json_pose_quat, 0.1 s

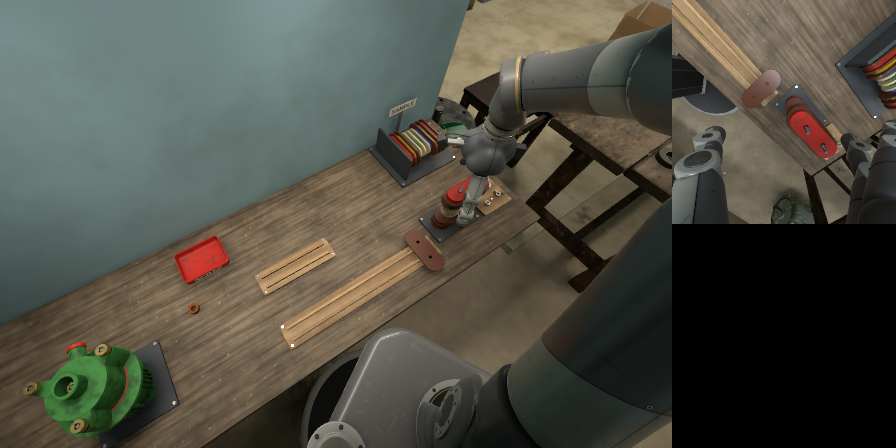R 539 140 242, 1 0 -100, 96 28 1, 152, tips 0 -92 176, 30 124 158, 0 89 178, -30 119 162. Base. Head 29 60. Camera -2 189 846, 44 24 -87, 49 -87 0
{"arm": {"position": [0.539, 0.140, 0.242], "rotation": [0.005, 0.600, 0.800, 0.006], "gripper": 0.152, "thumb": [0.000, -0.092, 0.176], "index": [0.030, 0.124, 0.158], "middle": [0.000, 0.089, 0.178], "ring": [-0.030, 0.119, 0.162]}, "base": [0.000, 0.000, 0.000], "head": [0.507, 1.049]}

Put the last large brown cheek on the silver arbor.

{"arm": {"position": [0.513, 0.146, 0.208], "rotation": [0.002, 0.487, 0.874, 0.002], "thumb": [0.000, -0.091, 0.177], "ring": [-0.030, 0.123, 0.159]}}
